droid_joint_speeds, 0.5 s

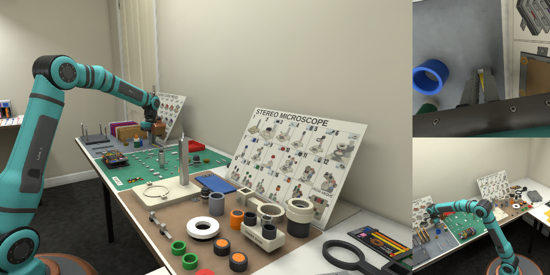R joints 13 20 92 0 69 116, 818 -167 793, -1 1 -100, 78 -62 -1, 9. Base. Camera -507 -795 1182, 94 22 -24, 23 -97 0

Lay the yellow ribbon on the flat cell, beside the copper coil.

[0.06, -0.21, 0.00, 0.00, 0.20, 0.02, 0.92, 0.000, 0.000, 0.000]
